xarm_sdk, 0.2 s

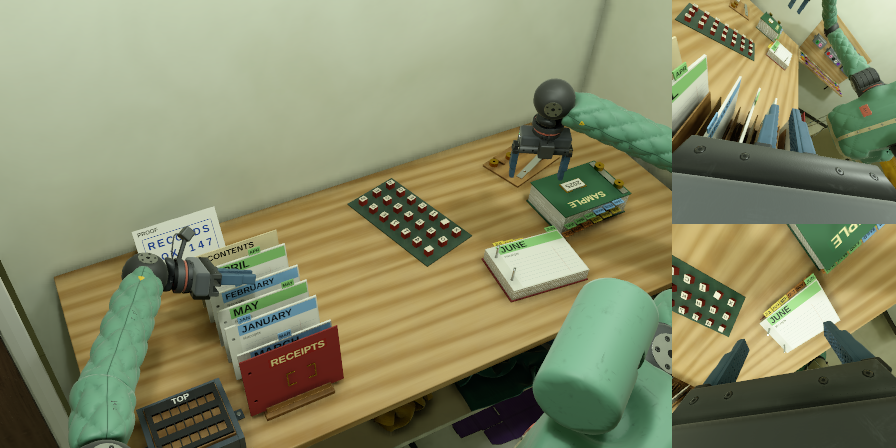R 550 -571 259, 0 0 -100, -75 -66 0, 102. L 762 127 254, -43 -84 -33, -86 27 43, 16. Base. Camera -101 680 1388, 52 -49 -70, -68 -73 -1
right.set_servo_cartesian([549.5, -570.5, 258.5, -179.8, 0.1, -48.3])
right.set_gripper_position(790)
left.set_servo_cartesian([762.4, 127.5, 254.2, 127.7, -57.4, -59.8])
left.set_gripper_position(120)
base.move(0.0, 0.0, 0.0)

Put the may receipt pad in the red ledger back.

right.set_servo_cartesian([549.6, -570.5, 258.4, -179.8, 0.1, -48.3])
left.set_servo_cartesian([782.3, 176.2, 234.9, 135.8, -61.7, -66.8])
base.move(0.1, 0.1, 0.0)
